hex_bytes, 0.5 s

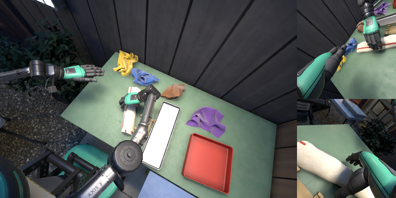R -67 761 305, -7 100 0, -99 -7 10, 92, tips 15 -7 124, 21 100 126, 4 100 126, -13 101 121, -27 99 105. L -299 642 393, 16 99 7, -87 17 -47, 30, tips 56 -104 74, 27 -143 97, 4 -154 102, -17 -145 97, -40 -123 85. Base. Camera 1560, 5 90 43, 100 -5 0

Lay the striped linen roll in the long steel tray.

8C09638218008008000C7800800800800800800800800800800800800800800800800800800800800800B1480080080080080080080080080080080080080080080091E702800
